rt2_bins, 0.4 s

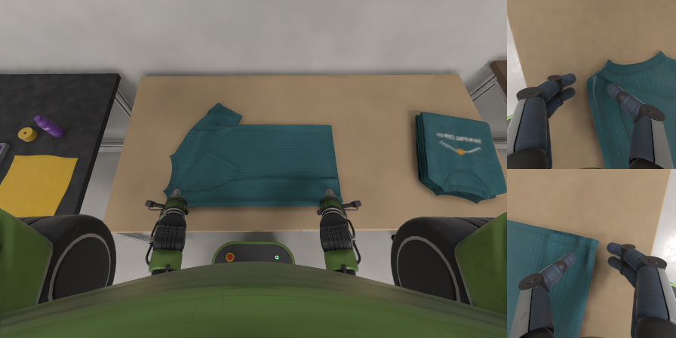R 305 -300 44, 36 -45 -82, -92 -32 -23, 45, tips 0 -32 145, 12 30 146, -12 32 147. L 305 303 44, 36 45 -82, 92 -32 23, 46, tips 0 32 145, 12 -31 147, -12 -32 147. Base. Head 0 66. Camera 89 0 840, 41 0 -91, 0 -100 0

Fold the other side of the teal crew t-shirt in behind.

0 134 127 153 134 143 120 164 128 128 128 128 128 128 128 128 128 134 128 153 122 143 136 162 128 128 128 128 128 128 128 128 128 128 128 128 128 128
